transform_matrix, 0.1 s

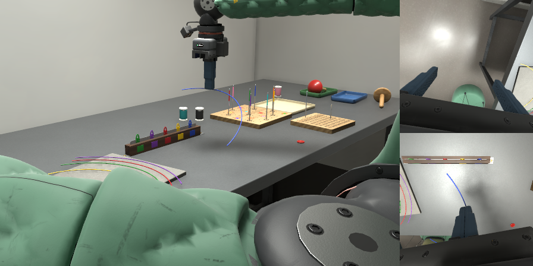R 820 -406 172, 0 1 -100, 30 -95 -1, 0. L 876 235 169, 0 0 -100, 0 -100 0, 110. Camera -42 476 398, 69 -67 -28, -70 -72 1
right matrix: 0.955 0.297 0.001 0.820 0.297 -0.955 0.007 -0.406 0.003 -0.007 -1.000 0.172; gripper: 0.000
left matrix: 1.000 0.000 -0.002 0.876 0.000 -1.000 0.003 0.235 -0.002 -0.003 -1.000 0.169; gripper: 0.110

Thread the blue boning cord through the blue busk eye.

right matrix: 0.978 0.209 0.000 0.819 0.209 -0.978 0.003 -0.443 0.001 -0.003 -1.000 0.139
